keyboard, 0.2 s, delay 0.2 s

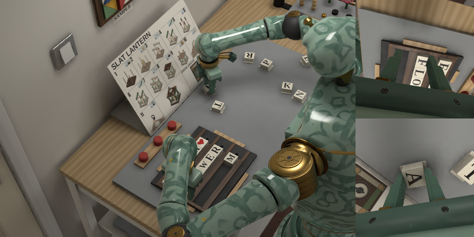R 40 1417 1342, 0 100 1, 39 1 -92, 33. L -54 1336 847, 0 100 1, -81 0 59, 44. Base. Camera 1457, -4 76 64, 100 5 0

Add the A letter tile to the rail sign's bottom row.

R> d3 r17 s7 e4 x33
